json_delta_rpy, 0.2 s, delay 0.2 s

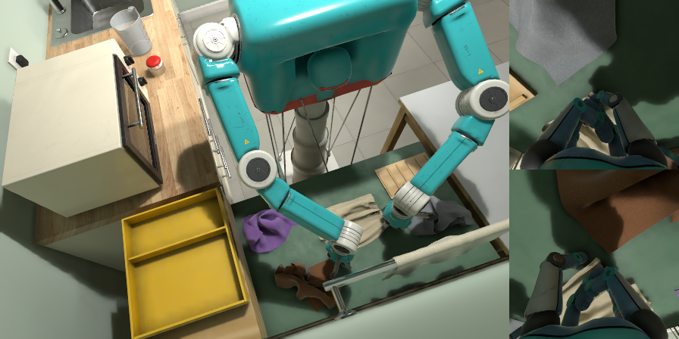R 502 -87 764, 0 0 -100, -99 -16 0, 32, tips 0 -23 123, -17 0 78, 0 23 123, 11 0 101. L 453 111 765, 0 0 -100, 95 31 0, 0, tips 0 0 118, -18 0 77, 0 -13 123, 11 0 98. Base. Camera 670 -264 1773, -48 0 -88, 25 96 -14

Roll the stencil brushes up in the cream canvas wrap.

{"right": {"grip": 0.16, "thumb": {"thumb_x": 0.0, "thumb_y": 8.6, "thumb_z": 0.5}, "middle": {"middle_x": 0.0, "middle_y": -6.2, "middle_z": 0.5}}, "left": {"thumb": {"thumb_x": 0.0, "thumb_y": -0.2, "thumb_z": -1.3}, "middle": {"middle_x": 0.0, "middle_y": 1.2, "middle_z": -0.3}}}
